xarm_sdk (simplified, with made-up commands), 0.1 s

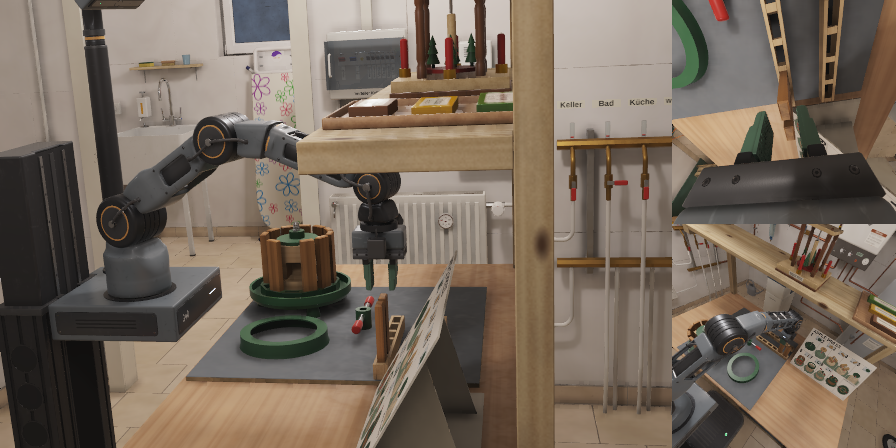R 626 -167 178, 0 0 -100, 100 1 0, 32. Base. Camera 875 -1728 657, -20 95 -22, 98 19 -6
arm.set_servo_cartesian([625.7, -166.9, 177.8, -179.8, 0.2, 90.4])
arm.set_gripper_position(289)
base.move(0.0, 0.0, 0.0)

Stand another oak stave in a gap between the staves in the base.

arm.set_servo_cartesian([626.8, -166.0, 170.7, -179.8, 0.2, 90.4])
